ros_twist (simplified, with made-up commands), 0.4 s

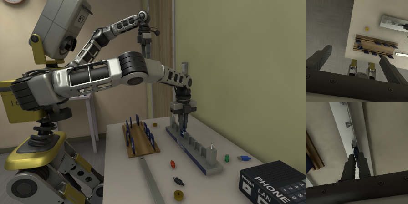R 577 -119 83, 0 0 -100, 100 3 0, 9. L 480 180 411, 0 0 -100, 0 -100 0, 110. Base. Camera 278 -754 392, 23 94 -26, 97 -25 -4

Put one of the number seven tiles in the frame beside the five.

right_twist: {linear: {x: 0.000, y: 0.000, z: 0.004}, angular: {x: 0.00, y: 0.00, z: 0.00}}
right_gripper: {position: 0.022}
left_twist: {linear: {x: 0.000, y: 0.000, z: 0.000}, angular: {x: 0.00, y: 0.00, z: 0.00}}
left_gripper: {position: 0.110}
cmd_vel: {linear: {x: 0.000, y: 0.000}, angular: {z: 0.000}}
